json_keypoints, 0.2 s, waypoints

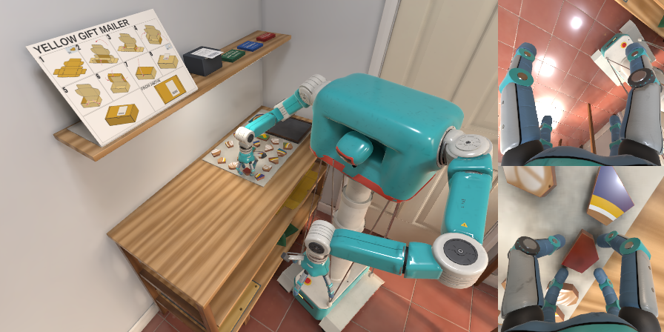R 230 -477 846, 0 0 -100, 99 -13 0, 56, tips 0 -35 123, 35 0 123, 0 35 123, -35 0 123. L 462 139 952, 0 0 -100, 0 -100 0, 126, tips 0 73 123, 73 0 123, 0 -73 123, -73 0 123. Base. Camera 851 364 1797, -45 -60 -66, -77 63 -5
{"right": {"points": [230.2, -476.6, 966.4, 192.2, -471.5, 846.5, 267.3, -481.6, 846.2], "thumb": [0.0, -34.6, 122.8], "index": [34.6, 0.0, 123.3], "middle": [0.0, 34.6, 123.3], "ring": [-34.6, 0.0, 123.3]}, "left": {"points": [461.9, 139.0, 1071.9, 461.8, 66.0, 951.9, 461.7, 212.1, 951.9], "thumb": [0.0, 72.7, 123.1], "index": [72.8, 0.0, 123.1], "middle": [0.0, -72.8, 123.1], "ring": [-72.8, 0.0, 123.1]}, "base": [0.0, 0.0, 0.000]}

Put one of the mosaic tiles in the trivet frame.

{"right": {"points": [230.0, -475.9, 962.2, 196.3, -471.4, 842.3, 262.9, -480.3, 842.1], "thumb": [0.0, -30.6, 122.8], "index": [29.6, 0.0, 123.3], "middle": [0.0, 29.6, 123.3], "ring": [-29.6, 0.0, 123.3]}, "left": {"points": [461.8, 139.1, 1071.9, 461.7, 66.0, 951.9, 461.7, 212.1, 951.9]}}
